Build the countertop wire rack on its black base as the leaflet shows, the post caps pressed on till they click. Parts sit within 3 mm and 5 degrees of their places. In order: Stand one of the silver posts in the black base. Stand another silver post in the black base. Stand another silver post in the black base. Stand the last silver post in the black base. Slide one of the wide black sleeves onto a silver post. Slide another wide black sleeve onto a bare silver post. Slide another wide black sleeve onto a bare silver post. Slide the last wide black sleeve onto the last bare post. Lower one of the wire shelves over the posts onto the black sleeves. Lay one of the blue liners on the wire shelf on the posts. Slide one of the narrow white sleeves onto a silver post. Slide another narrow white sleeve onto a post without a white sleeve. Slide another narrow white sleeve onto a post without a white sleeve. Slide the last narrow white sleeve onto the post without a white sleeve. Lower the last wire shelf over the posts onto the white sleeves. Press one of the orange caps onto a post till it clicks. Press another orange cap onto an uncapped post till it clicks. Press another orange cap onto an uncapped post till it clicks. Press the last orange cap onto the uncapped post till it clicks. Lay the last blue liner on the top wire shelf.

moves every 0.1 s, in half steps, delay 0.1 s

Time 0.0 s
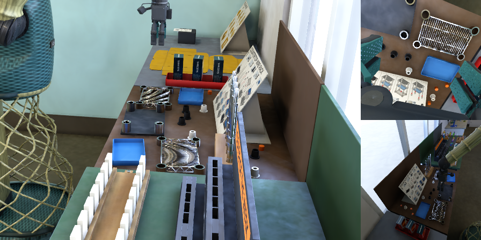C522 R484614744501600500502500600112e396482710

hold
B505500494
B518500479
R504502498 B533499462
B543498450
R504504494 B545498449
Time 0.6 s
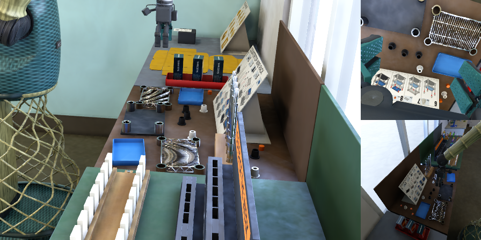C522 R494614727501600500513500599112e403482702

B538498457
R496496502 B524499473
R496496506
R497496508
hold
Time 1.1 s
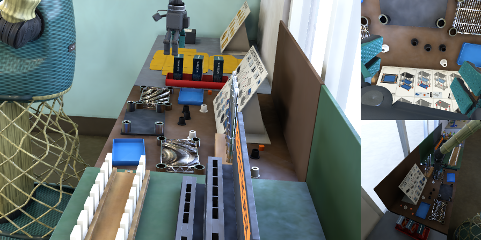C522 R500614711501600500521500598112e408482695

hold
hold
R509490489500498500500
R519478479500494500460
R530476464500484500460
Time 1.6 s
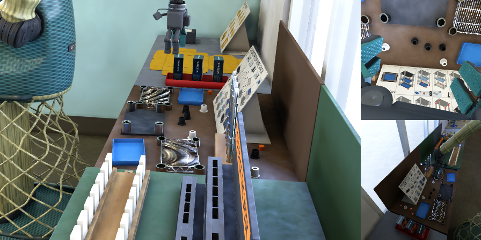C522 R502611709501600500519500598111e408482693

R541478451500474500460
R544482447500468500460
R545482449500464500470
R545484449500462500500
R544484447500464500500
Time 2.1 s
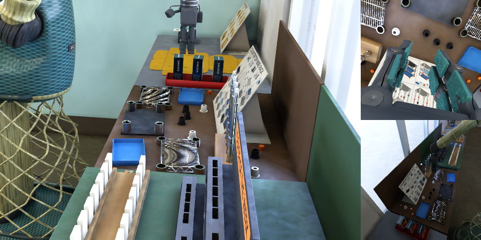C522 R514606695500600500488500599040e412488677

R544486447500464500500
R544486447500462498500
R544488447500462498500
R544490445500464500500
R544494445500464500500
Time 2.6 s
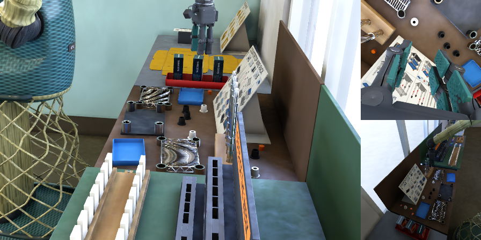C522 R526602680500600501454499589040e418497662

R544498445500462500500
R544500445498462498500
R544502445498464498500e525542458
R544502447500464500500
R544504447500464500500
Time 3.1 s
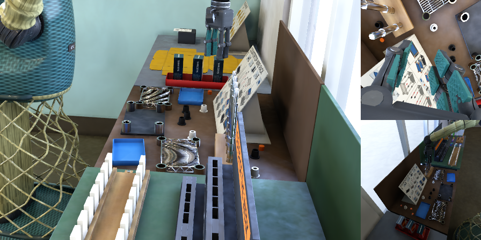C522 R539602664499600500426499567040e426509650

R543508449500470498500
R539510455500476498500
R530512468500486498500
R519516481
R507510491498498500500
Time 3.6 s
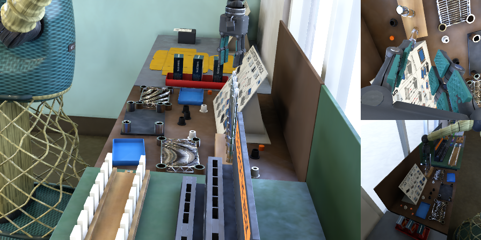C522 R548606653500600501415500552040e432518645

hold
hold
hold
hold
R508510495
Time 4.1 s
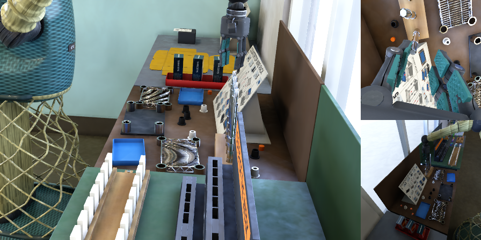C522 R548606653500600500414500552040e432518646

R515522491
R515536491
R511542491
R506548496
R502552500
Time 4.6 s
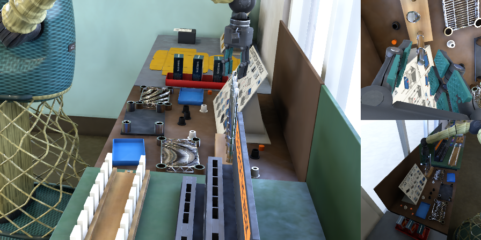C522 R551616650500600500414500552040e437523645

R500556502
R500554502e509522487
R498550502e509522487
R498546500e510518493
R500534500
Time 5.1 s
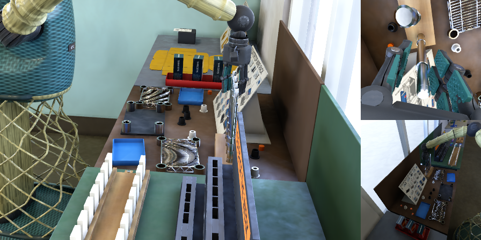C522 R551631650499600500414500552040e440529643

R500520502
R500510502
hold
hold
R498498502500500500460
hold
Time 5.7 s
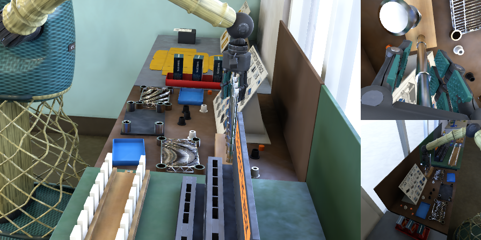C522 R552634650500600500414500552041e441530643

R500498500
hold
hold
hold
R500498502
R500482502
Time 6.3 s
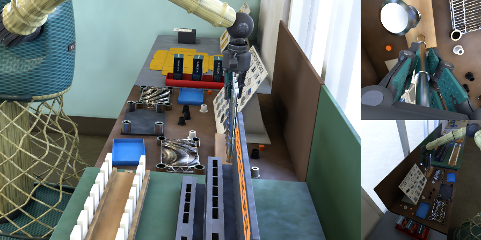C522 R551634650500600500414500552016e441530643

R500464500
R498448500
R498442502
R496450506
R489468511
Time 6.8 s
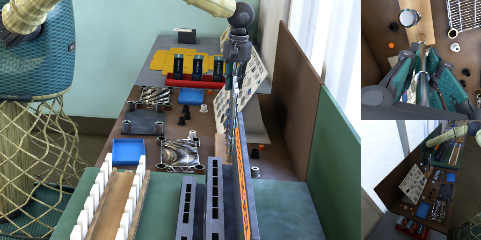C522 R551624650500600500414500552016e439526644

R470480526
R451482541
R434484557
R422486565e448452500
R418492568
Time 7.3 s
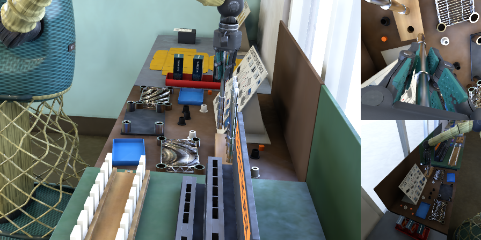C522 R539618661500600500414500552016e427514645

R418494568
R418494568
R419494570
R419494570e457462513
R420496568
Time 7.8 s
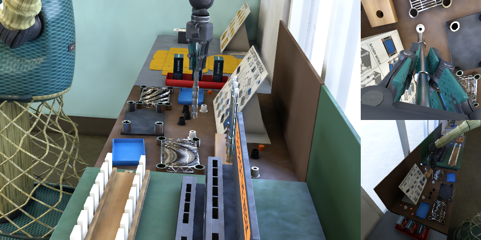C522 R517616680500600500414500552016e414501649

R420498568
R418496568
R418496568
R418496568e462468525
R418498568e462470527
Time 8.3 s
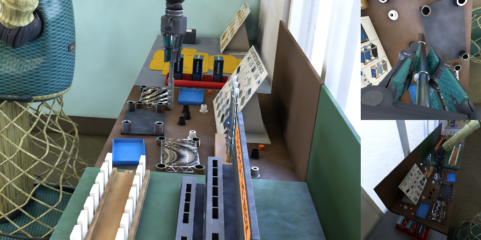C522 R495616698500600500414500552016e403491656

R421498570e464470529
R419498570e466472530
R420498568500500500500e466472532
R420500568
R422502567
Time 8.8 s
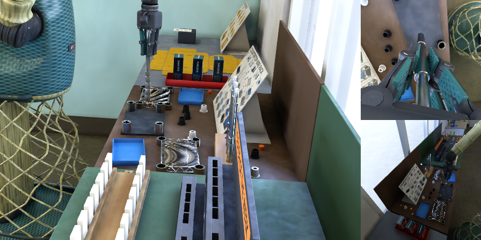C522 R472616717501600499414501552016e393482667

R432504559
R443504548
R460506535
R475508520
R491506511
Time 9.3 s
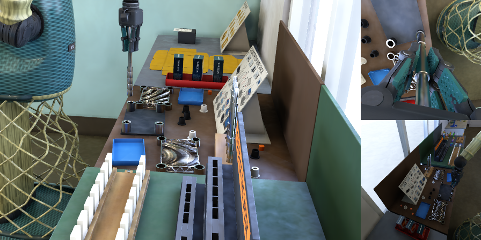C522 R457617730501600500414501552016e388478675

hold
hold
hold
hold
hold
R500498502
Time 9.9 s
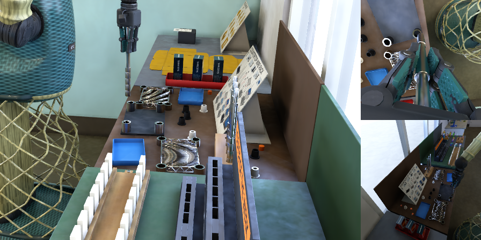C522 R456618731500600500414500552016e389478675

hold
R500498502
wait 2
R508510495
R516520493
R516522493
R512522495
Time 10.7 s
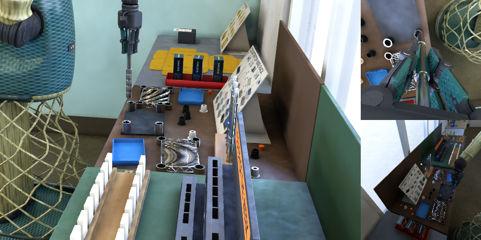C522 R458620730500600500414500552016e391479675

R504518498
R500518500
R500524500
R500530500
R500530500
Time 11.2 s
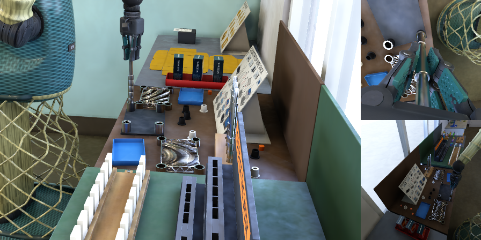C522 R459627729500600500414500552016e398481678

R500526502
R498520500
R498514500
R500508500
hold
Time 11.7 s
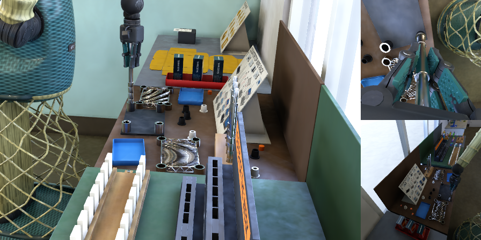C522 R459633729500600500414500552016e402482681

hold
R498502500500500500525
hold
hold
R500502502
hold
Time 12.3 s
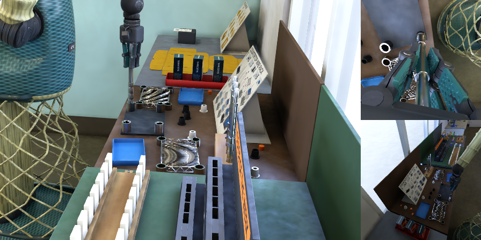C522 R459633729501600500414501552018e402482682

hold
hold
hold
R500490500
R500474500e481498479
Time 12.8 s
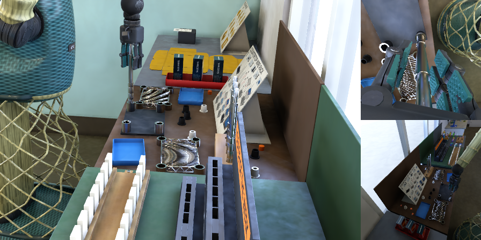C522 R459633729500600500414500552041e402481681

R500450500
R500426500
R500414500
R500416502e445494458
R500430500e464508444
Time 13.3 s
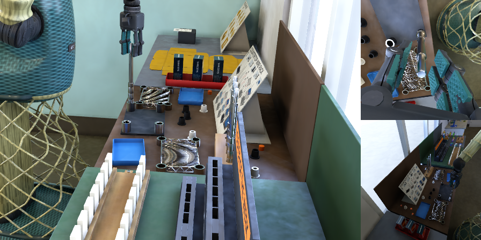C522 R459616729501600500414501552041e387479671

R502448498e486518439
R511464489e502524436
R524476476e513532433
R541480459e523544422
R556482440e521542428
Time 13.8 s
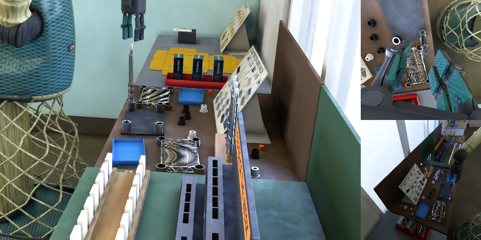C522 R463604725500600500414500552041e388487652

R567484427e514534447
R569486427e513528461
R569486429500498500500e516526465
R571488427500492498500e518528465
R573492423498488498500e522532466
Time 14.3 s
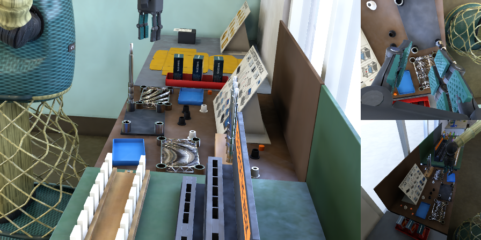C522 R481599706500600501414499551041e392496639

R573494425498486500500e526532470
R573494429498486498500e528532474
R575498429498486498500
R575500429500484498500
R575502429500484498500
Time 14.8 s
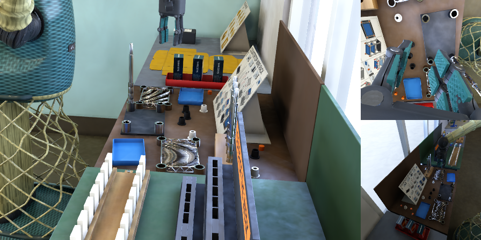C522 R501598685500600500408500539041e400506631

R575504429498486498500
R575504429498488498500e540524499
R575502429498490500500e540524501
R575502429
R575504427
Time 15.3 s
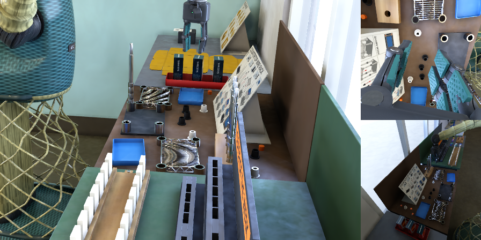C522 R521599664499600500404499528041e412514630

R573504427
R573504429
R573504429
R570506435e548542503
R560508446
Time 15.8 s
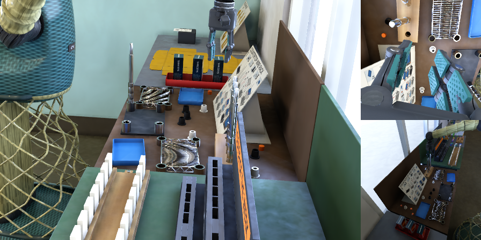C522 R541600643499600500404499528041e425524631

R545510457
R528510474
R515506489
hold
R502500502500500498500
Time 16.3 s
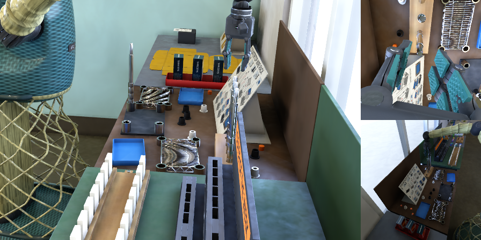C522 R550603634499600500404500528041e431529632

hold
hold
R500512502
R500526502
R500542502
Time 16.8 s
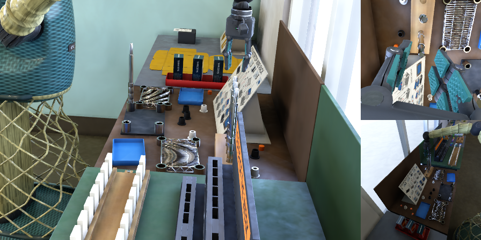C522 R550605635500600500404500528041e431530631

R500550502
R500552502
R500550502
R500550500e505522490
R500550500e505524488
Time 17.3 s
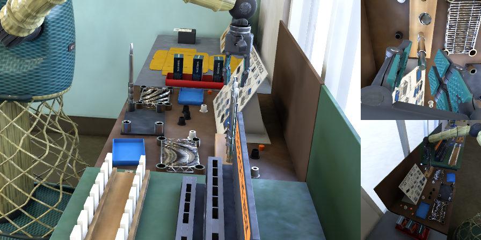C522 R550618635500600500404500528041e433535630

R500548502
R498540502
R498530502
R500518500
R500510500
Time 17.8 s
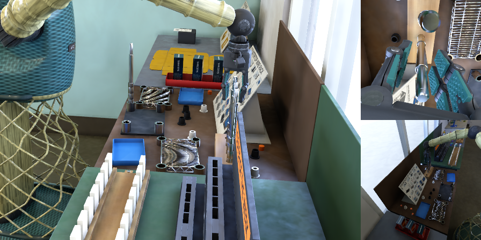C522 R550630635500600500404500528041e435539628

hold
hold
R500498502500500500460
R500498502
hold
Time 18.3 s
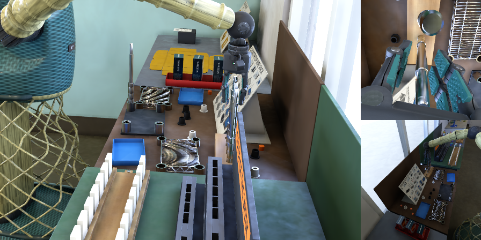C522 R550630635500600500404500528027e435539629

hold
R498496500
R500482500
R500464502
R500446502
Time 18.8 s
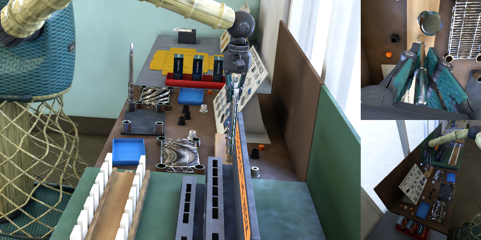C522 R550628634500600500404500528013e435537629

R498440502
R496452506
R491468515
R480478533e482482497
R466484552
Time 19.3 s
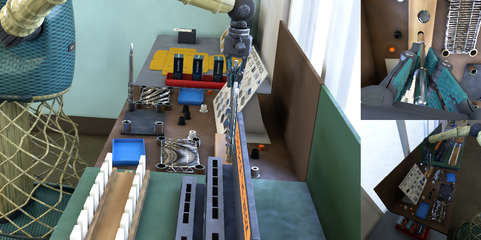C522 R549616637500600500404500528013e431532630

R453486571
R444488584
R442490590
R442492588
R444494588e475468510
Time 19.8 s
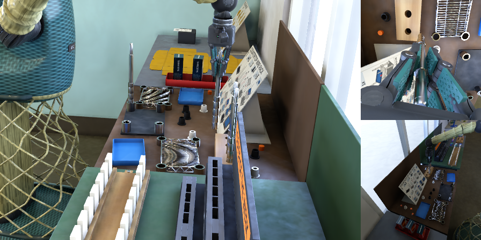C522 R535614658501600500404501528013e422520632

R442496588
R442496588
R442494588
R442494590
R442496588e486470523
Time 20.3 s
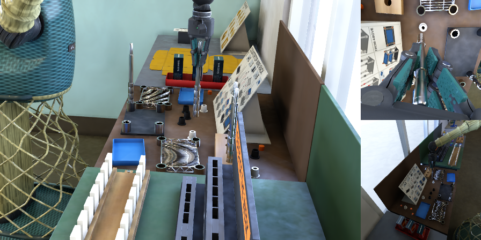C522 R519613682501600500404501528013e416510638

R444496588e488474523
R444498588e490472529
R444496590e492470535
R442496588e494470536
R444498588e495472540
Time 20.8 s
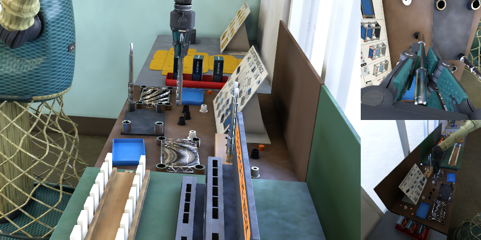C522 R504612706501600500404501528013e413502647

R446500586e497474542
R453504575e501478538
R460504563e502482532
R473508544
R484510525
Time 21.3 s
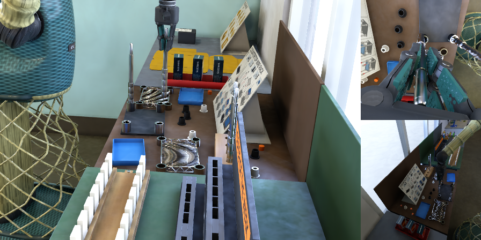C522 R491613726501600500404501528013e413496657

R493506513
hold
R500498500
hold
R500502500
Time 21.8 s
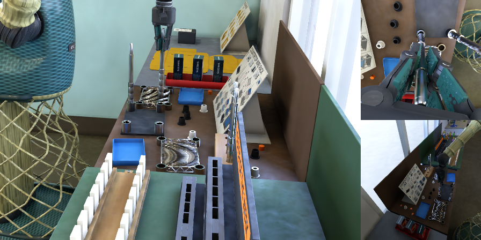C522 R489614729500600500404500528013e414496658

R500512500
R500522500
R500524500
R500522500
R500518500
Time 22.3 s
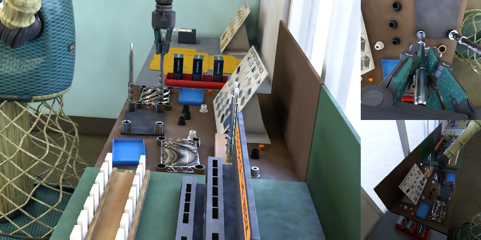C522 R489619728500600500404500528013e416497659

R500518500
R500524500
R500530500
R498530502
R498526502e514510501
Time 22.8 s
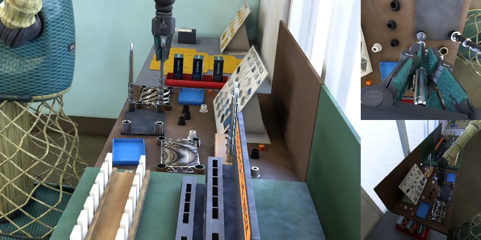C522 R489625728500600500404500528012e419498660

R500520500
R500514500
R500506500
hold
hold
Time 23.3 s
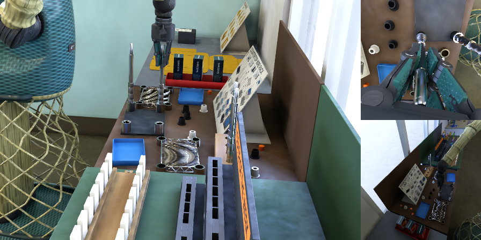C522 R489630729500600500404500528013e422500661

R500504500500500500528
hold
hold
hold
R500496500
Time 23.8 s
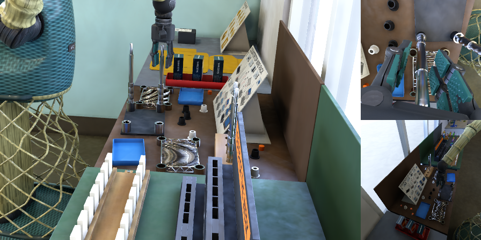C522 R489630728500600500404500528041e422500661

R500482500
R500462500
R500438500
R500420502
R498420502e463484483
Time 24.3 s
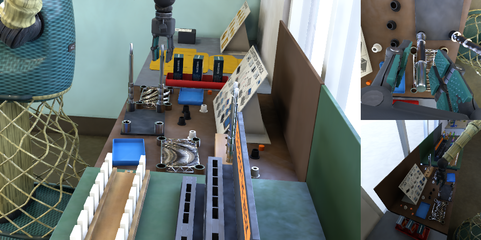C522 R489620728501600500404501528041e415496659

R500430500
R504448496
R507466487
R520474467
R534474444
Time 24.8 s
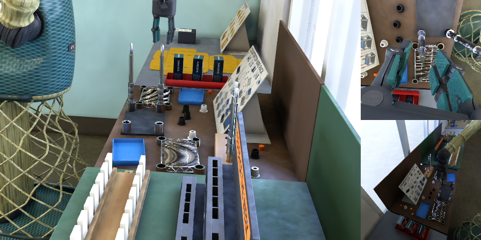C522 R490605726501600500404501528041e409495654

R543478425
R550480416e497526456
R552480412e499528456
R552482410e499526460
R550488412e504524466
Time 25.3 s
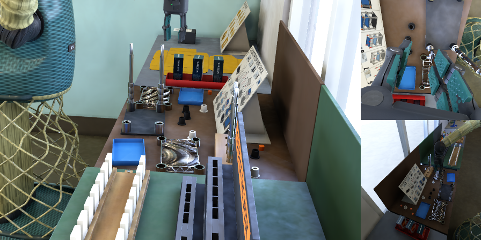C522 R503599704500600501404500528041e408501642

R550494410e506526468
R552500410498494500500e510530469
R552502408498488498500e512534467
R552504408498484498500
R550504410500478500500
